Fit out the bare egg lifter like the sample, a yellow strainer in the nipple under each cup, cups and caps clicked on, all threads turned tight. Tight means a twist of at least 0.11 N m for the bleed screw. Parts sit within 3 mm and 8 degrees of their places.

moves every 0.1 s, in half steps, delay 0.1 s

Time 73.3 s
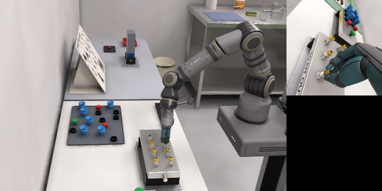C527 R532679508500600500474500404004t513532604i520548605m505548605e599587539

R501522503
R501522503
R501520503
hold
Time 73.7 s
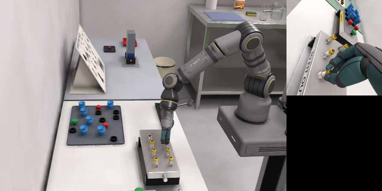C527 R532680508499600499474499404004t513531604i520547605m505548605e599587539

hold
Rt502513495m500495498
hold
hold
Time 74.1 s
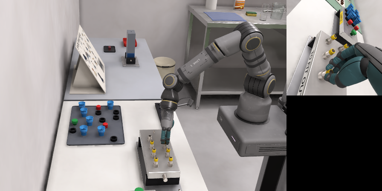C527 R532681508499600499474499404004t513531604i520547605m505548604e599587539

R499510502t500506498i499497499m500497499
R499504502t500499500i500499500m500499500
R499502502i500501500m500501500
Rt500498500i500502500m500502500
R499500502t500498500i500503500m500503501
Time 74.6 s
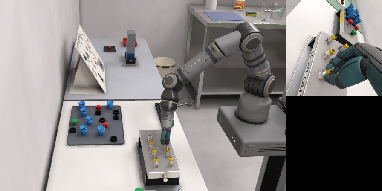C527 R532681508500600500474500404007t513529604i520548605m505549604e599587539

R499498502t500497500i500503500m500504501
R499496502t500495500i500506500m500507501
R499492502m501508501
R499482502m501503500
R499470502m501500500
